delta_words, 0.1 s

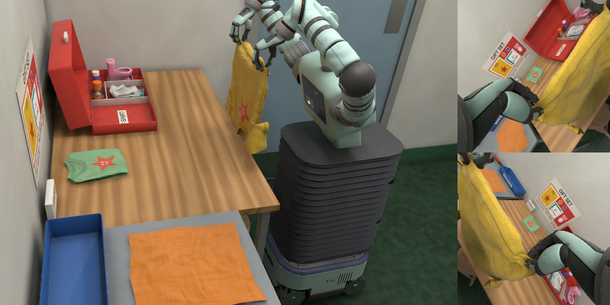R 82 517 1524, 6 100 4, -85 7 -53, 1, tips 14 35 103, 17 48 105, 4 49 104. L 149 517 1293, 7 100 1, 100 -7 7, 2, tips 14 -34 103, 18 -48 105, 4 -48 104. Base. Camera 1671, 4 55 84, 100 -7 0

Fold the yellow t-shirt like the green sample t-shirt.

R right 0 close 1t500508497i500492497m500498499 L right 0 close 2t500492497i499508497m500503499 B500500500
